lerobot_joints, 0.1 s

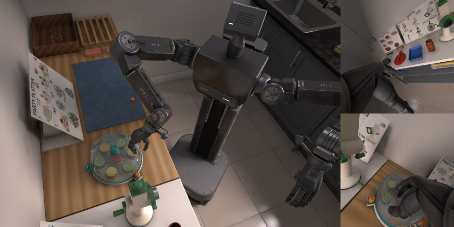R joints 118 32 -131 121 62 -75 141, 503 -157 150, 12 12 -98, 71 -70 0, 28, tips 12 19 104, 20 59 106, 5 60 105, -9 34 55, -18 33 49. L joints 28 115 -19 121 100 -54 26, 418 403 311, 0 0 -100, -100 0 0, 81, tips 13 10 103, 18 -89 104, 3 -90 105, -11 -90 102, -24 -88 86. Torso joints 766. Base. Camera 921 164 1062, -56 -27 -78, -52 85 8
{"right_j1.pos": 118.1, "right_j2.pos": 32.2, "right_j3.pos": -131.4, "right_j4.pos": 120.8, "right_j5.pos": 62.2, "right_j6.pos": -74.9, "right_j7.pos": 141.1, "right_grip.pos": 35, "right_thumb_x.pos": 12.4, "right_thumb_y.pos": 19.0, "right_thumb_z.pos": 104.5, "right_index_x.pos": 20.3, "right_index_y.pos": 59.4, "right_index_z.pos": 105.7, "right_middle_x.pos": 4.9, "right_middle_y.pos": 59.7, "right_middle_z.pos": 105.5, "right_ring_x.pos": -8.7, "right_ring_y.pos": 33.9, "right_ring_z.pos": 55.2, "right_little_x.pos": -17.7, "right_little_y.pos": 33.3, "right_little_z.pos": 49.3, "left_j1.pos": 28.1, "left_j2.pos": 115.4, "left_j3.pos": -18.9, "left_j4.pos": 121.5, "left_j5.pos": 99.7, "left_j6.pos": -53.6, "left_j7.pos": 26.0, "left_grip.pos": 100, "left_thumb_x.pos": 12.6, "left_thumb_y.pos": 10.4, "left_thumb_z.pos": 103.3, "left_index_x.pos": 17.8, "left_index_y.pos": -89.0, "left_index_z.pos": 104.3, "left_middle_x.pos": 3.3, "left_middle_y.pos": -89.5, "left_middle_z.pos": 105.2, "left_ring_x.pos": -10.6, "left_ring_y.pos": -90.1, "left_ring_z.pos": 102.1, "left_little_x.pos": -23.7, "left_little_y.pos": -87.9, "left_little_z.pos": 85.7, "t1.pos": 766.1, "forward.pos": 0.0, "left.pos": 0.0, "turn_left.pos": 0.0}

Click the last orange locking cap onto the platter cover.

{"right_j1.pos": 120.9, "right_j2.pos": 40.0, "right_j3.pos": -134.7, "right_j4.pos": 125.4, "right_j5.pos": 56.7, "right_j6.pos": -70.4, "right_j7.pos": 133.5, "right_grip.pos": 39, "right_thumb_x.pos": 12.5, "right_thumb_y.pos": 17.3, "right_thumb_z.pos": 104.5, "right_index_x.pos": 20.3, "right_index_y.pos": 60.9, "right_index_z.pos": 105.7, "right_middle_x.pos": 4.9, "right_middle_y.pos": 61.2, "right_middle_z.pos": 105.4, "right_ring_x.pos": -8.8, "right_ring_y.pos": 33.8, "right_ring_z.pos": 54.6, "right_little_x.pos": -17.4, "right_little_y.pos": 33.3, "right_little_z.pos": 49.5, "left_j1.pos": 28.1, "left_j2.pos": 115.5, "left_j3.pos": -18.9, "left_j4.pos": 121.6, "left_j5.pos": 99.7, "left_j6.pos": -53.6, "left_j7.pos": 26.1, "left_grip.pos": 100, "left_thumb_x.pos": 12.6, "left_thumb_y.pos": 10.4, "left_thumb_z.pos": 103.3, "left_index_x.pos": 17.8, "left_index_y.pos": -89.0, "left_index_z.pos": 104.3, "left_middle_x.pos": 3.3, "left_middle_y.pos": -89.5, "left_middle_z.pos": 105.2, "left_ring_x.pos": -10.6, "left_ring_y.pos": -90.1, "left_ring_z.pos": 102.1, "left_little_x.pos": -23.7, "left_little_y.pos": -87.9, "left_little_z.pos": 85.7, "t1.pos": 766.1, "forward.pos": 0.0, "left.pos": 0.0, "turn_left.pos": 0.0}
